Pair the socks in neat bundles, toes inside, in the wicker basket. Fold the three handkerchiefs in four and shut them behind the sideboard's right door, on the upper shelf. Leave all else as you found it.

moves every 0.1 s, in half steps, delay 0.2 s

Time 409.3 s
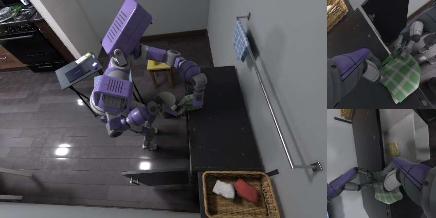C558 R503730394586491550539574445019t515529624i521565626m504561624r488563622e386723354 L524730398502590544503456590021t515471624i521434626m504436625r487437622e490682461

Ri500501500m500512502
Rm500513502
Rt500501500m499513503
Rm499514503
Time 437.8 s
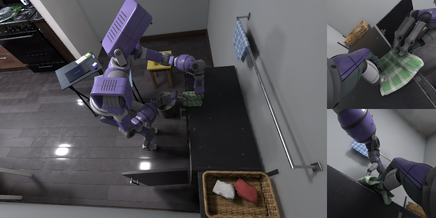C558 R507730412593536497536407498000t513536625i520550626m503550626r487547622e407729355 L529734414506600500504500600016t515469624i521437625m504437625r488442622e475701483

R501502498
hold
R500502500
R500502500
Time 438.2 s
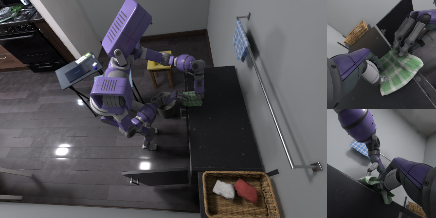C558 R507731412593536497536407498000t513536625i520550626m503550626r487547622e408729354 L529734414506600500504500600016t515469624i521437625m504437625r488442622e475701483

hold
hold
L502486507500498500500
L501472515500496500500
L501462520500496500500t500503500i500498500m500497500r500492500
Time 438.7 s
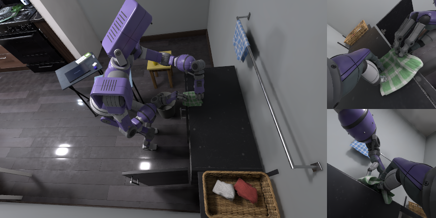C558 R507731412593536497536407498000t513536625i520550626m503550626r487547622e408729354 L529733414506600500504500600017t515469624i521437625m504437625r488442622e475701483

R500496500 L501464520500496500500t500507500i500494500m500493500r500490500
R498476499e500498496 L502464518500496500500r500490500
R494454498e493498495 L503464520498494499500
R491442496 L502470533494488500500
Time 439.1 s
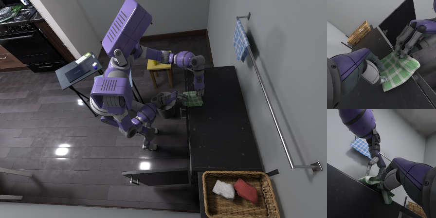C558 R507729412593536497536407498000t513536625i520550626m503550626r487547622e407729354 L530725419506600500500500600028t515474624i521431625m504432625r487433622e476698486

R488444493499500497500 L501484548489484500500
R480444486500500496500 L503488553487482499500
R475446477500500494500 L501490552486482499500
R472458472500500494500 L499490551486482497500
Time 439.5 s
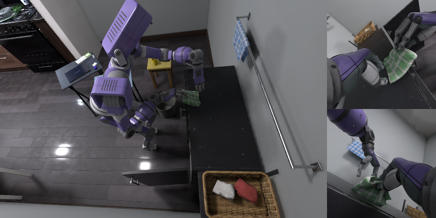C558 R505718411594535497535406499000t513536625i520550626m503550626r487547622e403728353 L530720426507600495491505599030t515476624i521430625m504430625r487430622e471698495

R474472468498500495500 L497492552486480497500
R478486463499502497500e484488459 L493494551486480499500
R480494458 L492496548487482499500
R479500453501504498500 L491496546487482499500
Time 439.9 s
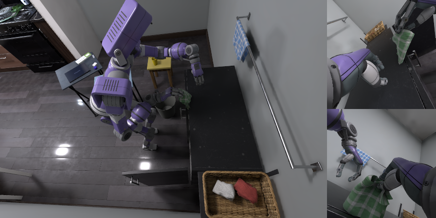C558 R499709403595532497532405499000t513536625i520550626m503551626r487547622e399725346 L529718438511598484475518595030t515476624i521430625m504430625r487430622e461700504

R478502446 L488496547486480499500
R477502444500504500500 L486498546486480499500
R477500442 L483500543486482499500
R477500442500504500500 L481500538486482499500
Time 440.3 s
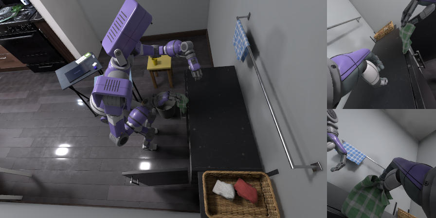C558 R495709393595531495531405498000t513536625i520551626m503551626r487547622e394721335 L527717447515596477463527589030t515476624i521430625m504430625r487430622e450701512

R479500443e485464445 L480500535488482498500
R479500443e489460444 L478500534488480498500
R481500443500504500500e488460448 L475502531489480496500
R482502446 L473504530490480494500
